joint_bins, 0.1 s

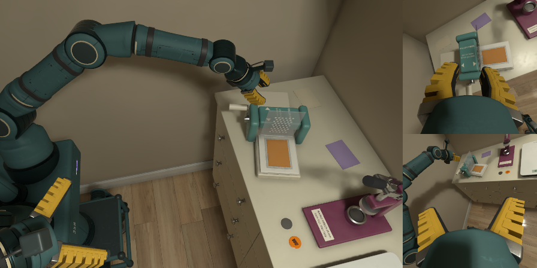R joints 10 -32 -6 122 31 52 131, 361 -274 469, 71 47 -52, 35 -88 -32, 87. L joints -15 52 -9 56 -21 35 162, 818 95 273, 66 -7 -74, -46 -83 -32, 39. Torso joints 97. Camera 507 -456 912, 12 56 -82, 98 -22 0

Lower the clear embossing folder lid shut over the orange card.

128 128 128 128 128 128 128 254 128 133 128 122 129 130 128 111 128
